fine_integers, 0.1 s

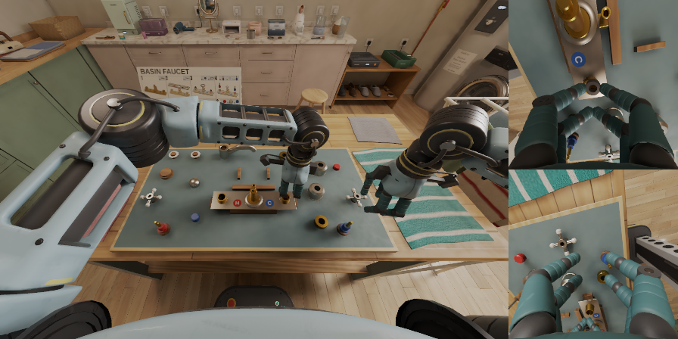R 337 -312 147, 0 0 -100, -98 22 0, 34, tips 19 -25 131, 19 25 131, -19 25 131, -19 -25 131. L 402 -108 103, 0 1 -100, 98 -20 -1, 16, tips 19 15 130, 19 -17 131, -19 -6 127, -19 6 127. Base. Head 0 51. Camera 129 -3 537, 63 0 -78, 0 -100 0
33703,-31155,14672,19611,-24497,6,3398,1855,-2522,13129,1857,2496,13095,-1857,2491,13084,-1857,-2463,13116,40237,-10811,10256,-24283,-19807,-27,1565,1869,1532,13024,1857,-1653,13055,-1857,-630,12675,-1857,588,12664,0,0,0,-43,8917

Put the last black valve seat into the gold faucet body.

33710,-31131,14672,19619,-24502,-5,3419,1855,-2498,13146,1857,2545,13080,-1857,2540,13069,-1857,-2473,13156,39563,-12209,8535,-24221,-19970,59,73,1870,493,12648,1857,104,12355,-1857,4,12356,-1857,-19,12344,-3,8,1,-46,8916
